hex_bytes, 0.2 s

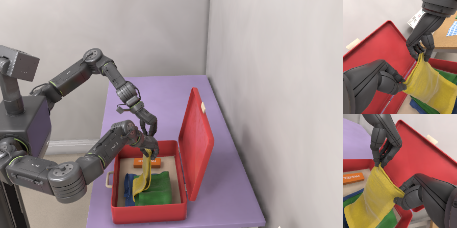R -86 848 1126, 1 99 14, 88 -7 46, 2, tips 13 33 104, 17 49 106, 3 47 105, -11 41 102, -23 43 92. L -91 828 1225, 2 99 -14, -93 7 36, 0, tips 13 -32 105, 17 -44 106, 2 -40 106, -10 -39 102, -24 -40 92. Base. Camera 1097, 0 51 86, 100 0 0

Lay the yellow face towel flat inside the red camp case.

7B68898547C08017F3FFF8008008008008008008008008008008008008008008007B77798548287FD817FFF800800800800800800800800800800800800800800800800800800
